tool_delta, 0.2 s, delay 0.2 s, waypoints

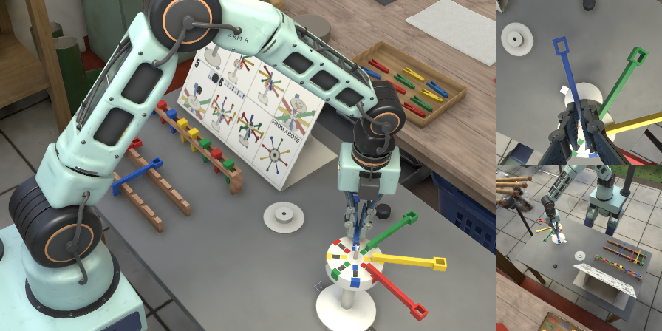R 201 960 797, -1 100 0, 100 1 -10, 6. Base. Camera 1152, 0 71 70, 100 0 0

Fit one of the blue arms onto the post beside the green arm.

R500500502500500499517 B500500500
